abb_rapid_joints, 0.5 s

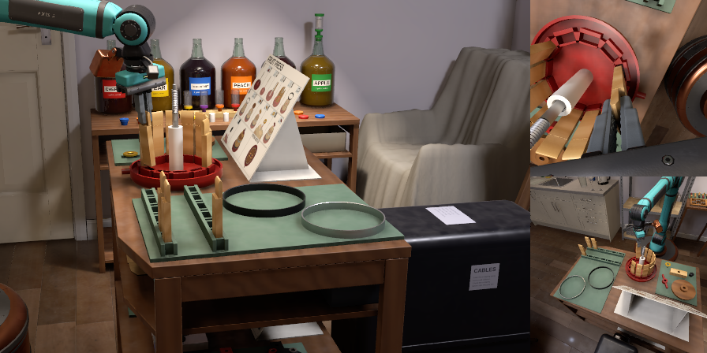R joints 26 -3 102 7 79 -137, 592 -224 176, 9 9 -99, -93 -34 -12, 7. Camera 155 -1996 594, 37 88 -30, 92 -39 1
MoveAbsJ [25.5,-3.0,101.5,7.1,78.7,-136.9], vmax, fine, tool0;
g_MoveTo 6.7;

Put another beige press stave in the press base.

MoveAbsJ [25.9,-2.9,102.2,7.9,78.0,-137.5], vmax, fine, tool0;
g_MoveTo 0.0;
